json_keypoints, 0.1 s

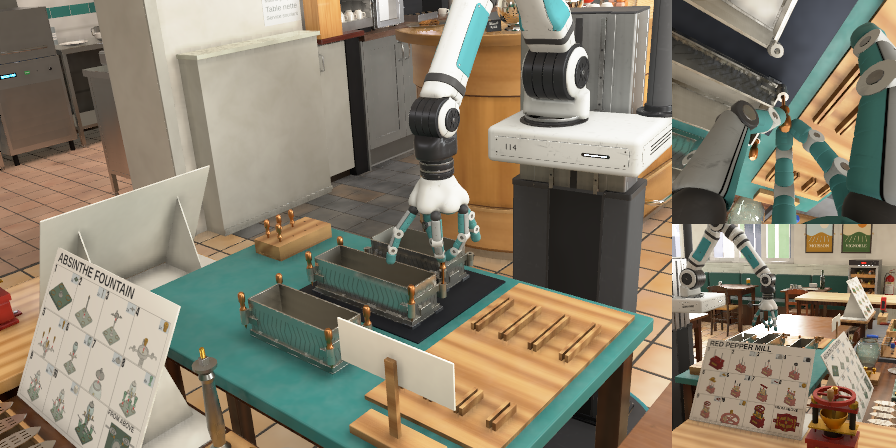R 518 -18 964, -1 2 -100, 50 86 1, 6, tips 0 -11 145, 89 -29 145, 7 10 146, -6 9 146, -89 -29 145. Base. Camera 1520 599 1497, -70 -61 -37, -62 78 -9
{"arm": {"points": [518.8, -20.1, 1084.2, 511.5, -29.6, 964.1, 524.8, -6.8, 964.4], "thumb": [0.0, -10.9, 145.4], "index": [89.3, -28.9, 144.8], "middle": [7.2, 9.7, 145.8], "ring": [-6.1, 8.8, 146.4], "little": [-89.0, -29.0, 144.6]}, "base": [0.0, 0.0, 0.000]}

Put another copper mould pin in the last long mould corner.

{"arm": {"points": [518.7, -20.7, 1078.8, 510.7, -31.5, 958.7, 525.4, -6.1, 959.0], "thumb": [0.0, 12.3, 128.1], "index": [89.0, -28.8, 144.9], "middle": [-6.6, -9.5, 129.4], "ring": [8.9, -10.8, 129.5], "little": [-89.0, -29.2, 144.5]}, "base": [0.1, -0.2, 0.000]}
